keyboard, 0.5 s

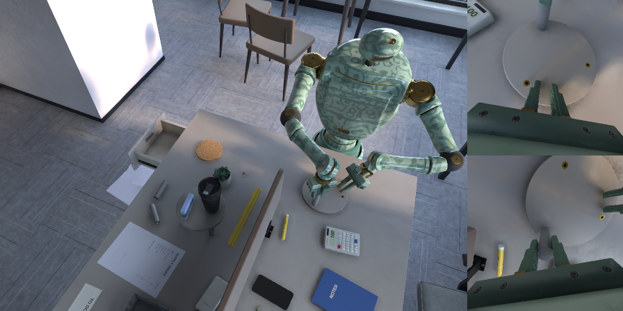R 359 1223 750, 0 100 0, 97 0 24, 25. L 495 1282 821, -61 77 -18, -28 1 96, 19. Base. Camera 2053, 0 78 62, 100 1 0

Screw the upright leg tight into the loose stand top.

R> z12
